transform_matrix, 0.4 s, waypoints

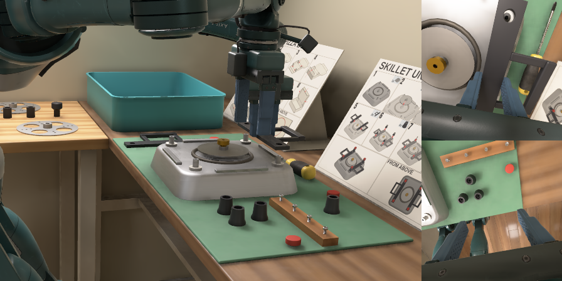R 399 -301 1005, 0 0 -100, 0 -100 0, 80. L 566 -8 909, 0 0 -100, 100 -4 0, 31. Base. Camera -54 -1245 1241, 36 90 -25, 93 -36 6
right matrix: 1.000 -0.003 -0.004 0.399 -0.003 -1.000 0.003 -0.301 -0.004 -0.003 -1.000 1.005; gripper: 0.080
left matrix: 0.043 0.999 0.002 0.566 0.999 -0.043 -0.001 -0.008 -0.001 0.002 -1.000 0.909; gripper: 0.031
base: 0.000 0.000 0.000

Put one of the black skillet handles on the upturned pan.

left matrix: 0.043 0.999 0.002 0.566 0.999 -0.043 -0.001 -0.008 -0.001 0.003 -1.000 0.887; gripper: 0.000
